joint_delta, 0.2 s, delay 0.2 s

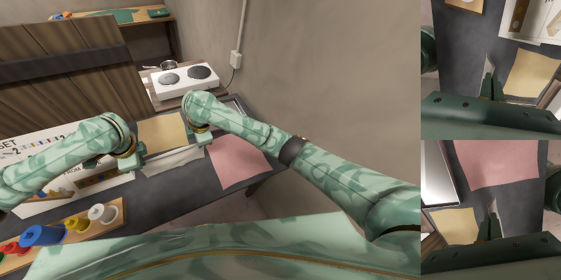R joints 53 8 -61 100 96 -139 17, 427 3 176, 13 5 -99, -95 -28 -14, 2. L joints 45 48 -55 131 101 -131 40, 365 213 175, 14 4 -99, 96 25 15, 2. Torso joints 382. Base. Head -6 55. Camera 122 -7 628, 57 -6 -82, -10 -99 0

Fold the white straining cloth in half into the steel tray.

R469557575531390561379498 L561390456430444453528498 B500500500
